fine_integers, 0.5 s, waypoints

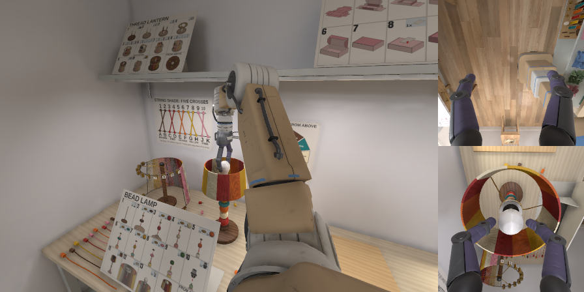R 263 -693 346, 0 0 -100, 7 100 0, 54, tips 0 -35 146, 0 35 146. L 436 362 351, 0 0 -100, 0 -100 0, 126, tips 0 75 146, 0 -74 147. Base. Head -69 19. Camera 53 -89 650, 34 -88 -33, -93 -36 0
26327,-69273,34640,-1104,-31355,-4,5371,0,-3543,14588,0,3488,14649,43590,36158,35135,-31414,-1,38,12610,0,7455,14602,0,-7406,14654,0,0,0,-11995,3302

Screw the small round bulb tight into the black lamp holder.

26304,-69261,34652,-1148,-31359,-2,2455,0,-2196,14398,0,1718,14333,43584,36155,35133,-31413,0,44,12610,0,7455,14602,0,-7406,14654,12,2,0,-11995,3330
